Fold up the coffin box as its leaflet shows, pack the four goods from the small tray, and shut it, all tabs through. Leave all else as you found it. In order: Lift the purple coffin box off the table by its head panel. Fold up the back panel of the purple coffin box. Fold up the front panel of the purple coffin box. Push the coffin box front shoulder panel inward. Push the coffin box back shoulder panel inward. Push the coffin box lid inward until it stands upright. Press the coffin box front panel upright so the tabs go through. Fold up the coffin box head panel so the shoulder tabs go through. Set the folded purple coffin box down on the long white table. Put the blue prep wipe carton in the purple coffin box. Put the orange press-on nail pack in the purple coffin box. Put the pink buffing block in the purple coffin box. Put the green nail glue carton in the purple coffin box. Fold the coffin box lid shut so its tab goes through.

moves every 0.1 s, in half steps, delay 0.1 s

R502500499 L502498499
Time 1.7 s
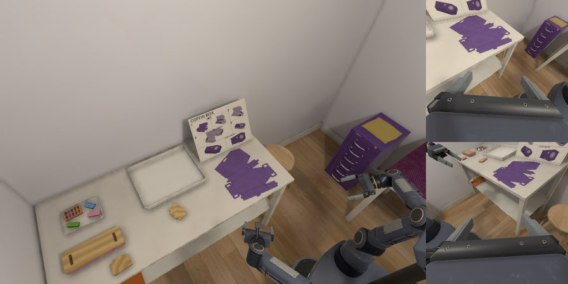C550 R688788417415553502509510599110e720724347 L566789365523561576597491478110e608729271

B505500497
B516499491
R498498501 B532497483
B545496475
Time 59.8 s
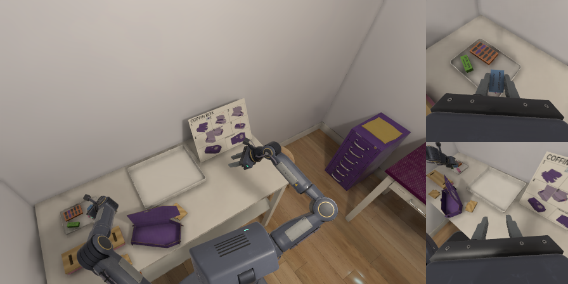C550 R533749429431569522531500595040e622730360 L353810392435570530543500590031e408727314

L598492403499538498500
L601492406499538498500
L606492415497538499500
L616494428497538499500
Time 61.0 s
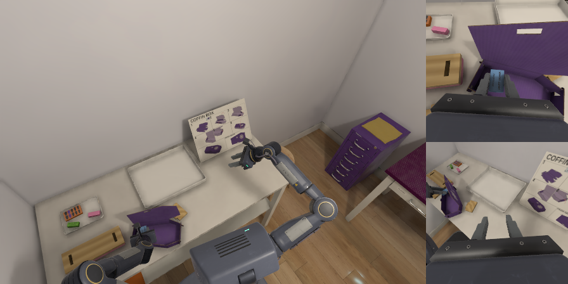C550 R533749430431569522531500595040e622730360 L429808365477571567595501531031e416704286

L635504509501536497500
L622502508500534500500
L596502506500526500500
L551502501500514500500
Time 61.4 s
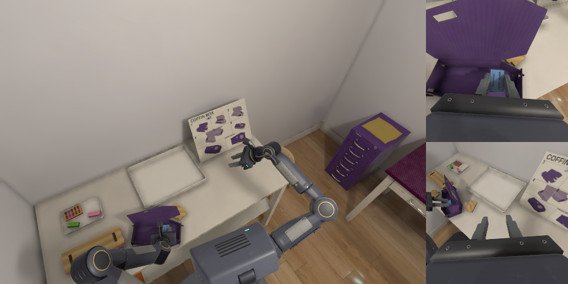C550 R533749430431569522531500595040e622730360 L456809368495571570600501506031e417707298

hold
hold
L499498498
L500508500
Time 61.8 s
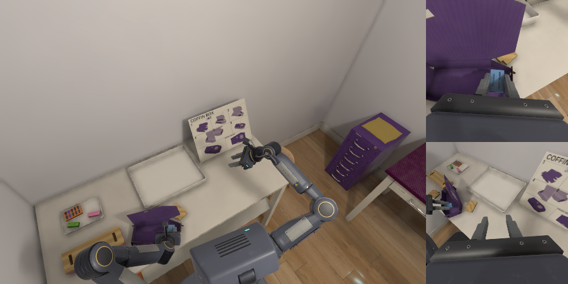C550 R533749429431569522531500595040e622730360 L459809368497571571600501503031e418707302

L500532500
L497554499
L497558497501498497500
L499548496
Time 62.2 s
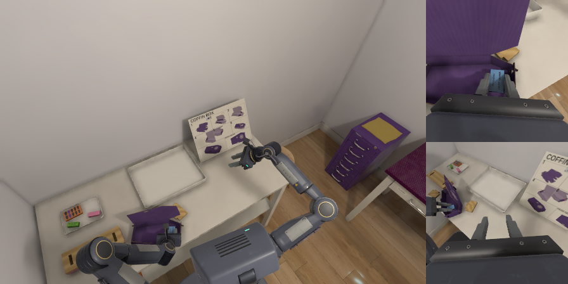C550 R533749430431569522531500595040e622730360 L459817368497571570600501503031e414714308

L501534497500500500500
L499522498500500500510
L499512498500500500500
hold
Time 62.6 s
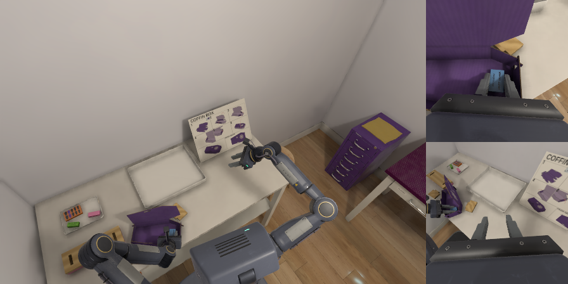C550 R533749430431569522531500595040e622730360 L459824368498571571600500504031e410724314

hold
hold
L499500498
hold
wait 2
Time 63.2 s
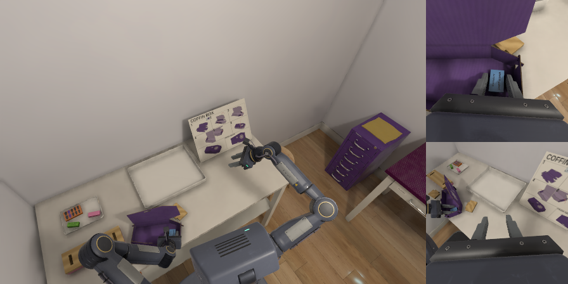C550 R533749430431569522531500595040e622730360 L459824368498571571600500503041e410725314

hold
L501464497
L495432497
L467420494501498502500
L431432492500492500500
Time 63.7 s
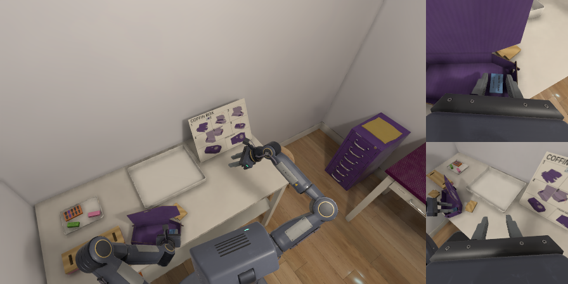C550 R533749430431569522531500595040e622730360 L459816368497571571600500503041e412717309

L396454488500488500500
L379478487500486500540
L366492487500486500540
L366494485500484500540
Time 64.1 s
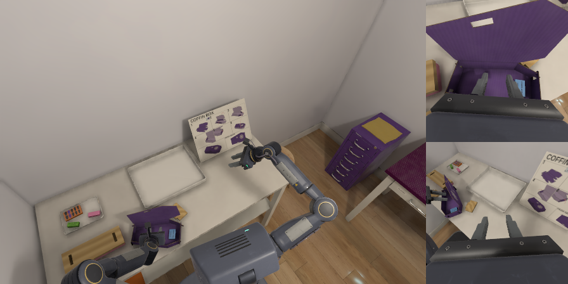C550 R533749429431569522531500595040e622730360 L437808366491571570599500512041e415705287

L366494485500484500540
L369494488500484500540
L366494493500484500540
L366496502500484500538
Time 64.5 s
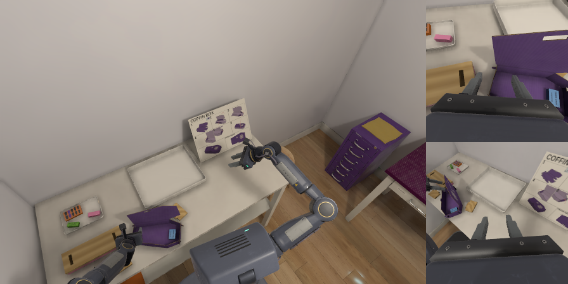C550 R533748429431569522531500595040e622730360 L409807363484571568597500523073e413704275

L365498510501484502500
L372498519503484501500
L373500529502484499500
L375500537500484500500
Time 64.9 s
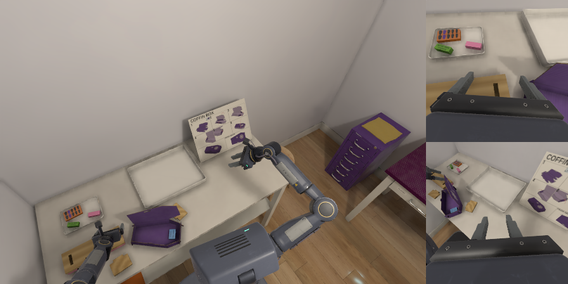C550 R533748429431569522531500595040e622730360 L381806366476571567594500534104e410708274

L377502542501484502500
L378502546501484502500
L378502546500484500500
L376500547500484500500e487546579
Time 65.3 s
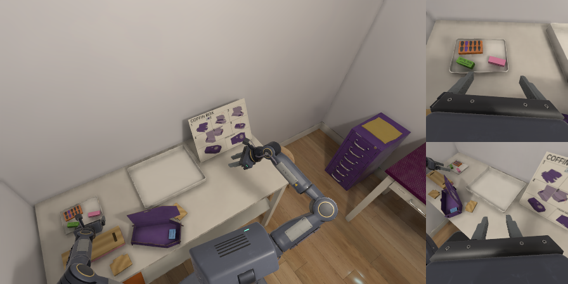C550 R533748429431569522531500595040e622730360 L356807375469571564590500544104e406713287

L381502543501484502500e484556576
L391504540501484502500e486562569
L416502532501488502500
L442500522501490502500
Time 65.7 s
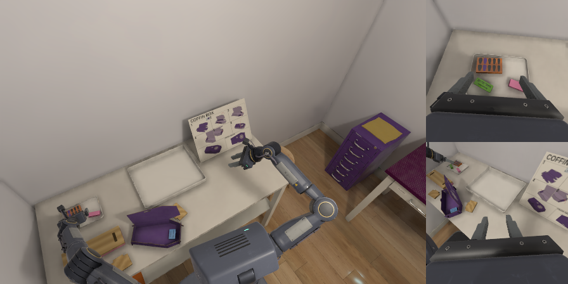C550 R533749429431569522531500595040e622730360 L332808384463571560585500553104e403724302

L470498511
hold
L499500498500500500500
hold
hold
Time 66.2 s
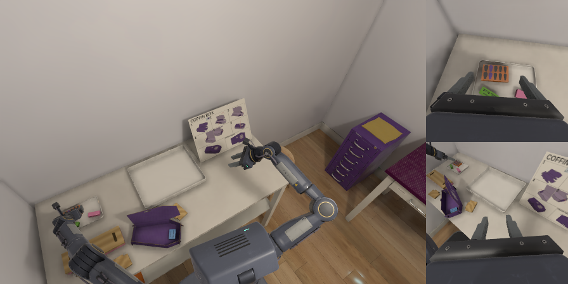C550 R533748429431569522531500595040e622730360 L326808386461571559583500555104e403730308

L489520512
L477542526
L473558534
L475550529
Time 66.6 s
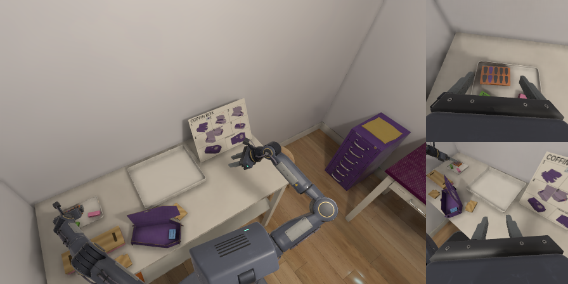C550 R533749429431569522531500595040e622730360 L323814390461571559583500555104e401735311

L486538521
L492526513503498501478
L496512508
L497506503
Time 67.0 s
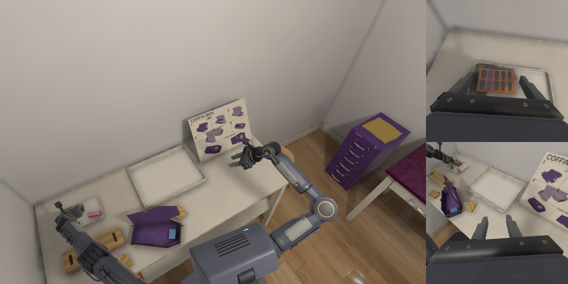C550 R533748429431569522531500595040e622730360 L320822394460570559583500556104e400747315

L500498500500500500500
hold
hold
hold
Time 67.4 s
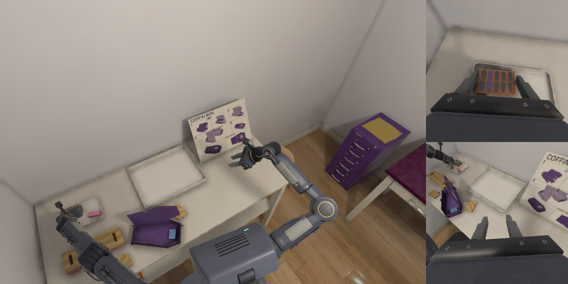C550 R533748429431569522531500595040e622730360 L320822395460571559583500556086e400749316

L499498498500500500495
hold
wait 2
L501472497
L507446496
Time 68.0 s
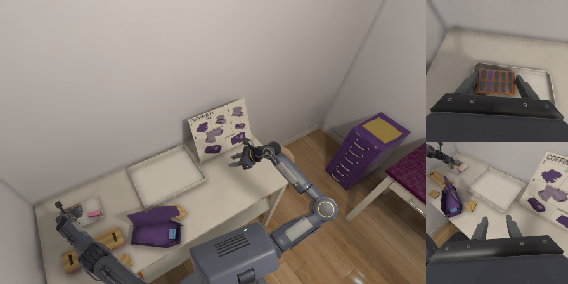C550 R533748429431569522531500595040e622730360 L320822395460571559583500556086e400749316

L535432483500504500500
L569444466500510500500
L597460453500516500500
L614480448499518498500
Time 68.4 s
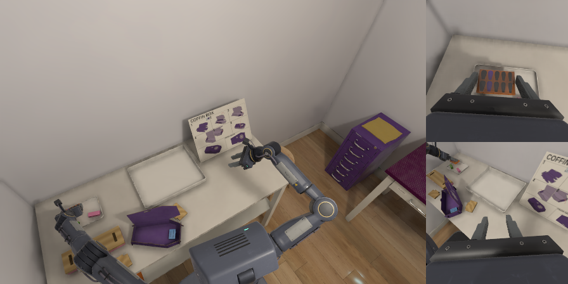C550 R533749430431569522531500595040e622730360 L326811392462570560585500553086e402734311

L619490446499520498500
L623490443500520500500
L619490444500520500500
L621492444499520498500
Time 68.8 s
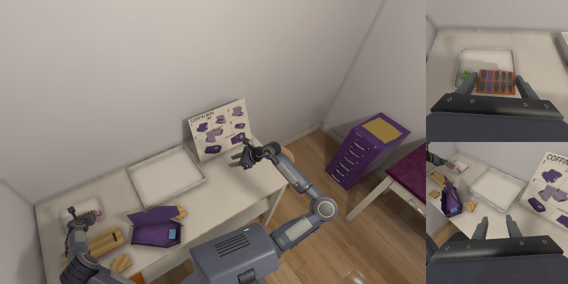C550 R533749429431569522531500595040e622730360 L350808381470570564591501542086e405718294

L619492444499520498500
L620492448499518498500
L622494454500518500500
L627496463500520500500
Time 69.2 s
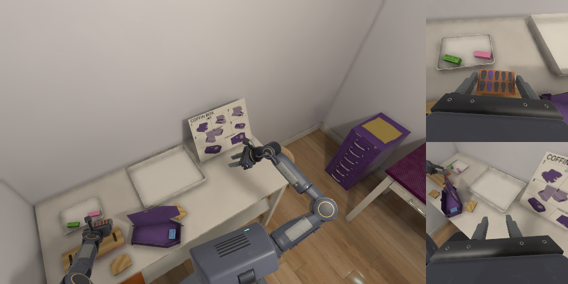C550 R533748429431569522531500595040e622730360 L375806370479571567595500530086e407710278

L630498474500520500500
L631500489499520498500
L628504502499518498500e506492513
L629506510501518497500e504496532
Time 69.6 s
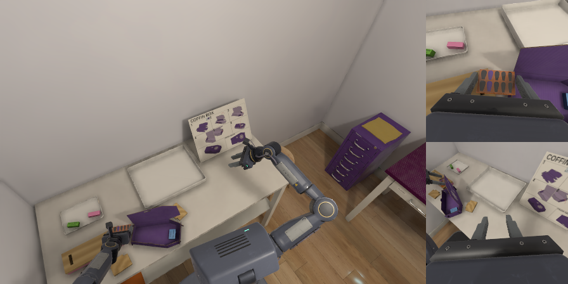C550 R533748429431569522531500595040e622730360 L401806365488571570599501517086e410707270

L618506516502518499500e502498541
L596506514500514500500e500502542
L557504509500508500500e501502529
L521500502e499502511
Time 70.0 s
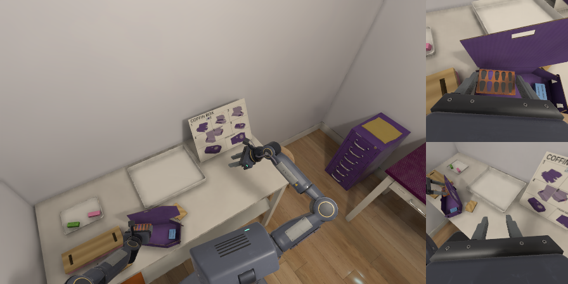C550 R533749430431569522531500595040e622730360 L425807368496571571600501505086e411707278

hold
L499498498
L499504498
L499526498
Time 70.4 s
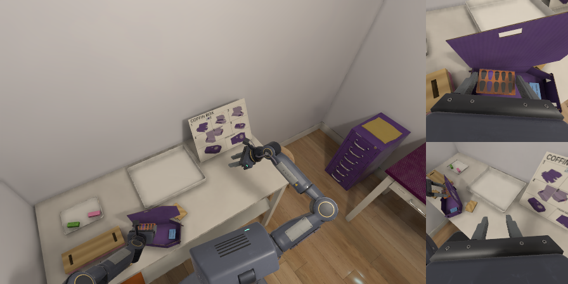C550 R533748429431569522531500595040e622730360 L428807368497571571600500504086e410707279

L501550497
L501560497
L501552497500498500500
L499540496
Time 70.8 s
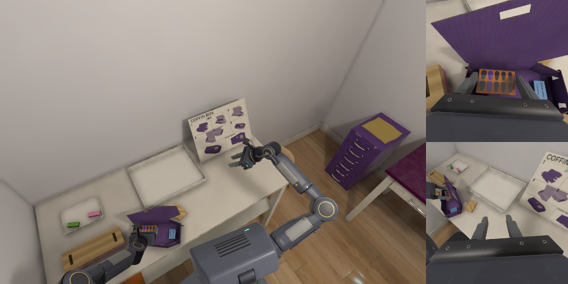C550 R533749430431569522531500595040e622730360 L428816368497571571600500504086e403715282

L499528498500500500510
L499516498
hold
hold
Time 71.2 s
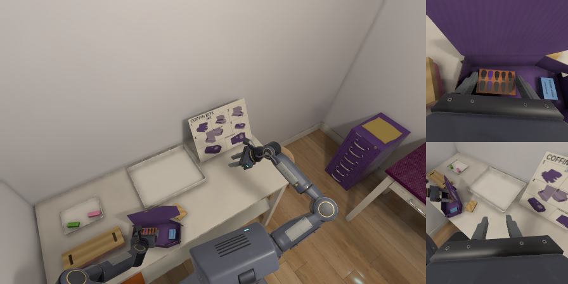C550 R533749429431569522531500595040e622730360 L428822368497571571600500504091e398723285

L501500497
hold
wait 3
L499468498
L495438497500498500500
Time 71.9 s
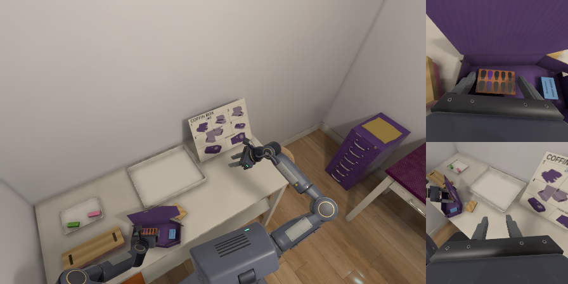C550 R533749429431569522531500595040e622730360 L428823368497571571600500504096e398723285

L471420494500488500500
L443428491500474500500
L408450487500456500500
L388478482500444500460
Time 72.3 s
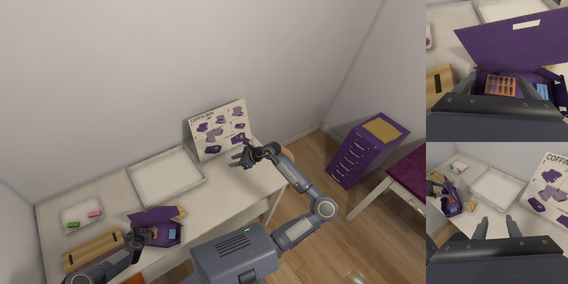C550 R533749429431569522531500595040e622730360 L422809367491571570599500513096e409708279

L376494480500440500460
L373494476501438502460
L376494478501438502460
L378494479500436500465
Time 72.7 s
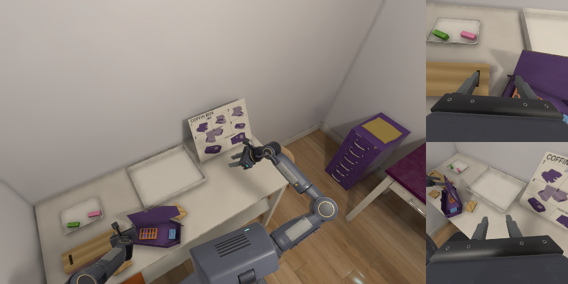C550 R533749430431569522531500595040e622730360 L398806364463571561585500552075e413704278

L381498493500438500500
L385498513501436502500
L402504541499438503500
L426508567498438501500
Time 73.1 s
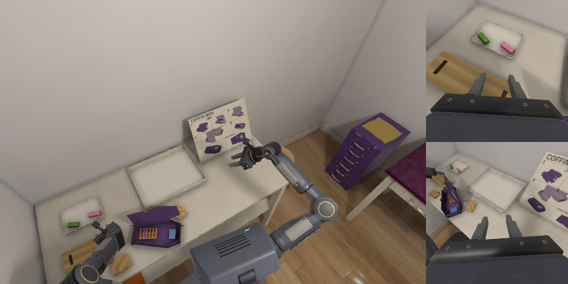C550 R533748429431569522531500595040e622730360 L373805362440570539554499584043e412707286

L451512586500438500500
L475512596500438500500
L489512593500442500500
L495512585501448502500
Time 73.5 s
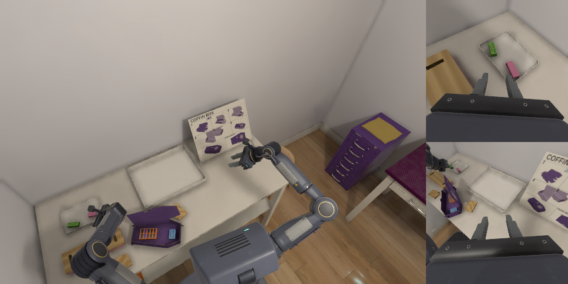C550 R533748429431569522531500595040e622730360 L361807379430571509512500599040e409721310

L498510568501458502500
L500508552500468500500
L499502530500482500500
hold
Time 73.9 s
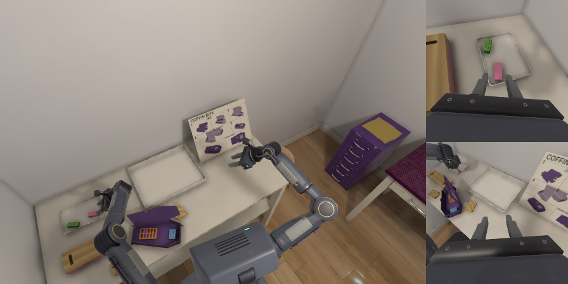C550 R533749430431569522531500595040e622730360 L360810394431571486480500598040e415739330

L500498500501500502500
hold
L499502498
L483518493500498500500
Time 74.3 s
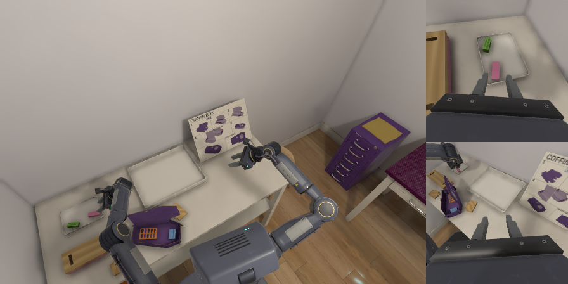C550 R533749429431569522531500595040e622730360 L360810395431571484477500597040e416741333

L464538486500494500500
L453552483
L455554485
L465542488501498502500
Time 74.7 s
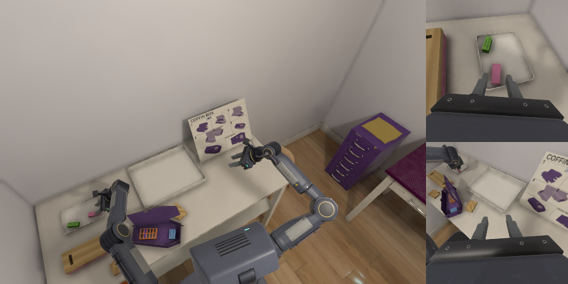C550 R533749430431569522531500595040e622730360 L354817394432571482475500597040e415747333

L479528492501498502478
L490516495500500500500
L495508497
hold
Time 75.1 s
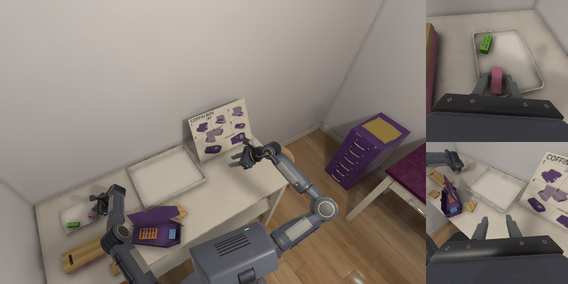C550 R533749430431569522531500595040e622730360 L349824392431570481474500597040e413753334

hold
hold
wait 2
L501472497
L502446493500502500500
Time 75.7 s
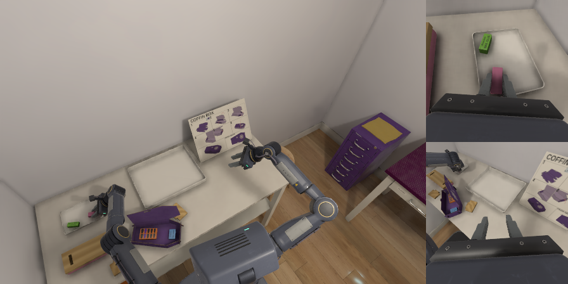C550 R533749430431569522531500595040e622730360 L349824392431570482474500597023e413754334

L512438477502510499500
L524450457500520500500
L532458442500528500500
L538472434500536500500
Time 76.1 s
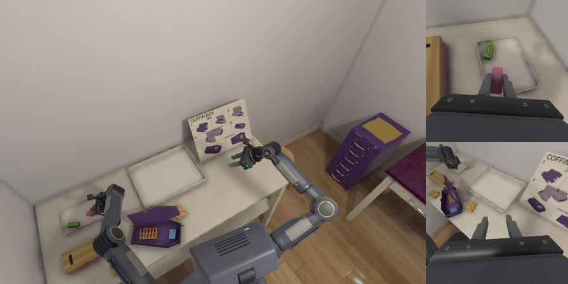C550 R533749430431569522531500595040e622730360 L351813388430570487482500598023e411740326

L544482426499542498500
L556486418499548498500
L570486415499554498500
L590490420499558498500
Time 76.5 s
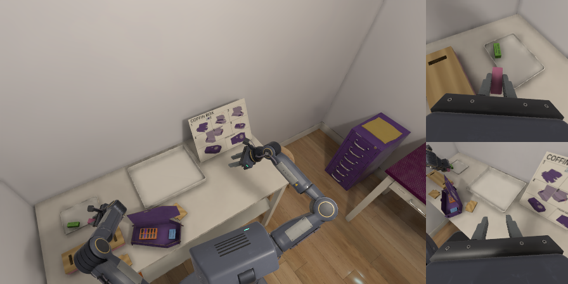C550 R533749429431569522531500595040e622730360 L360809374429570508511500599023e409719307

L606494436497558499500
L621498458498560501500
L626500482500558500500
L635502498499560498500
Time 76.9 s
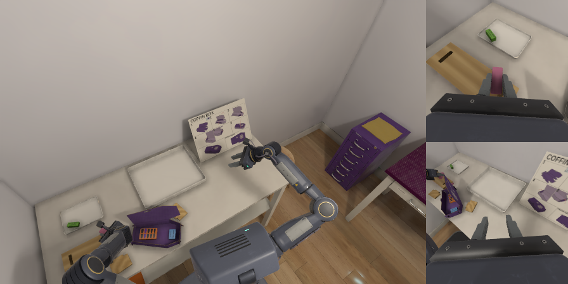C550 R533748429431569522531500595040e622730360 L381807360438570535550501587023e414706290

L637504510499560498500
L637506516499560498500
L633504517500560500500
L639504516500562500500
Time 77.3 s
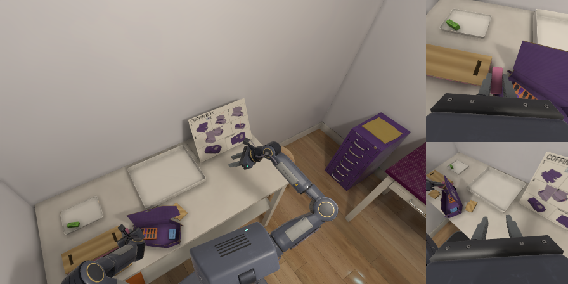C550 R533749429431569522531500595040e622730360 L409808362458571557581501558023e416703286

L641504515502560499500
L628504513501556497500
L612504509499550498500
L579502505500534500500
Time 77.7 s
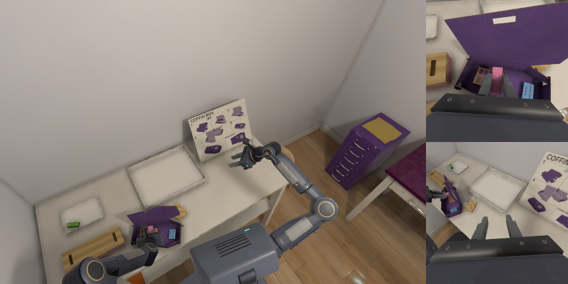C550 R533749430431569522531500595040e622730360 L437809365485571569598501520023e415704289

L536500501
L508498500502504499500
hold
hold
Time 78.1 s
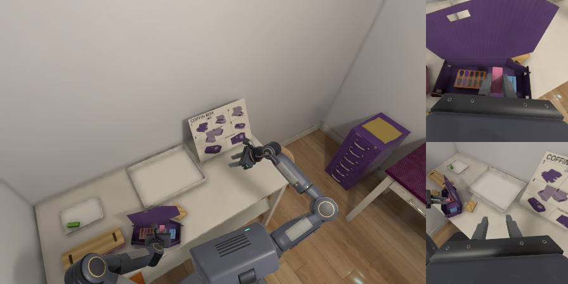C550 R533749430431569522531500595040e622730360 L448809366496571571600501505023e415705292

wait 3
L497500499
hold
hold
L499502498
L499524498
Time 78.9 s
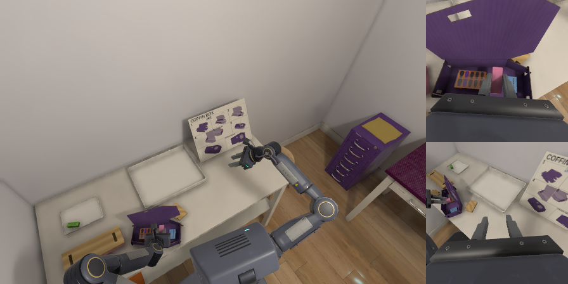C550 R533749430431569522531500595040e622730360 L447809366496570571600500505023e415706292

L498550501500502500500
L498558501
L499552498
L501538496
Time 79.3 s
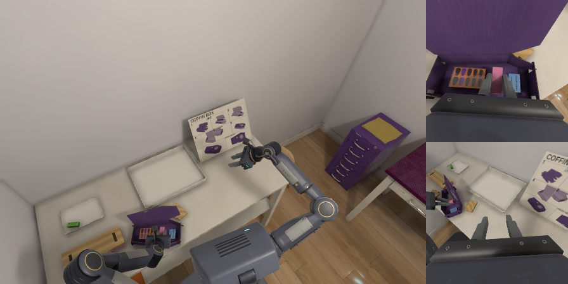C550 R533749430431569522531500595040e622730360 L447818366497571571600500504023e408715298

L499528498500500500510
L499514498500500500509
L499506498
hold
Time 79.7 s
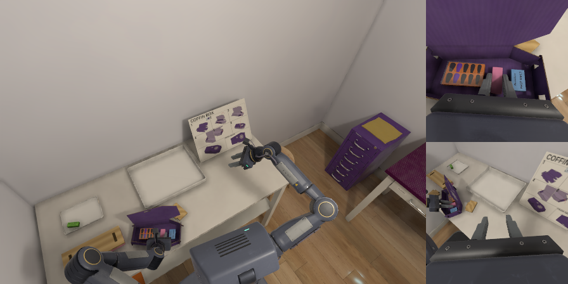C550 R533749430431569522531500595040e622730360 L447824366497571571600500504025e404722302

L499500498
hold
hold
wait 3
L499464498
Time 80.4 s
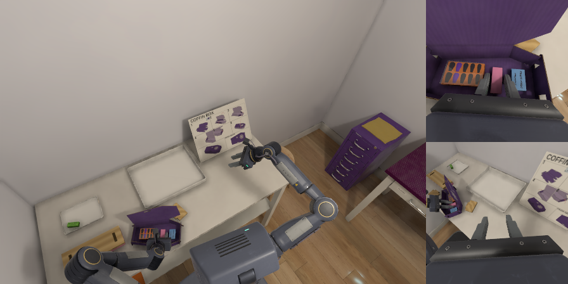C550 R533749430431569522531500595040e622730360 L447824366497571571600500503032e404723302

L495432497500498500500
L465418494500486500500
L426430491500472500500
L388454491500458500500
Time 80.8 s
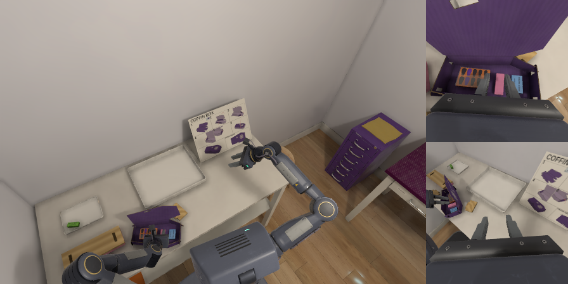C550 R533749429431569522531500595040e622730360 L442812365492571570599501510032e411710294

L368480486500448500506
L357492486500442500500
L359494485500442500500
L359496489500440500500
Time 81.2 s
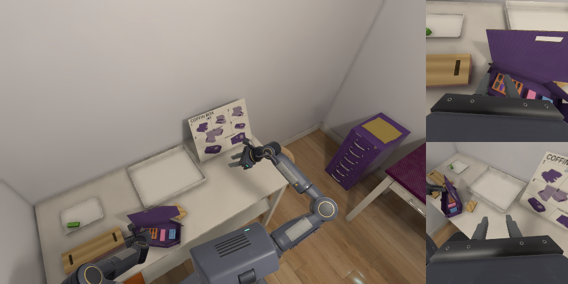C550 R533749430431569522531500595040e622730360 L415807363468571563589500546032e416703284

L360498495500442500500
L359500506501440502500
L364500515501442502500
L368502526498442501500
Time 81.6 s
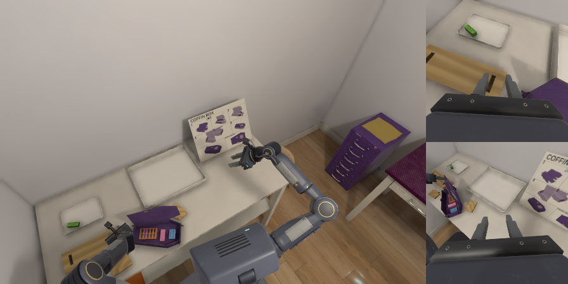C550 R533748429431569522531500595040e622730360 L386807363445571544562500578038e415704287

L372504533498442501500
L374508539501440502500
L376508540501442502500
L383508541501444502500
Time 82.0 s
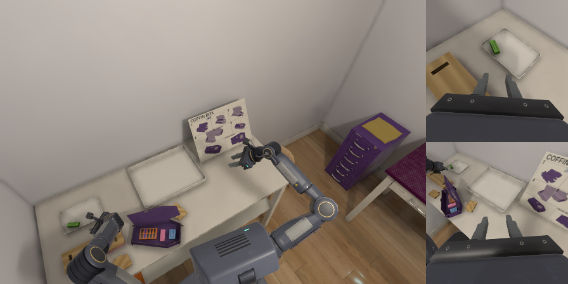C550 R533748430431569522531500595040e622730360 L359808370431571518525500597038e411713300

L396506536498450501500
L417506530498458501500
L443504520500472500500
L471502509501486502500
